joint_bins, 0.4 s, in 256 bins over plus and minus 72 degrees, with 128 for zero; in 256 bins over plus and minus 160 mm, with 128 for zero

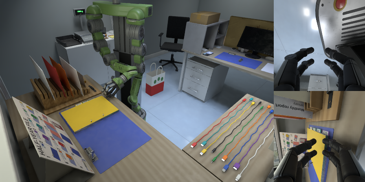R joints -69 18 30 50 75 117 37, 475 187 904, 83 -36 -42, -43 5 -90, 15, tips 18 -15 146, 18 16 146, -18 15 147, -18 -15 146. L joints 2 -23 8 46 156 58 -115, 42 226 404, -33 11 -94, -26 -97 -2, 29, tips 18 23 146, 18 -22 147, -18 -22 147, -18 22 147. Torso joints 662. Base. Camera 1228 860 1576, -73 -41 -55, -49 87 1

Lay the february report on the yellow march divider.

126 128 129 128 127 130 127 31 128 128 128 128 128 128 128 128 128 128 128 128 128 128 128 128 128 128 128 59 128 128 128 128 128 128 128 128 128 128 128 128 128 128 128 128
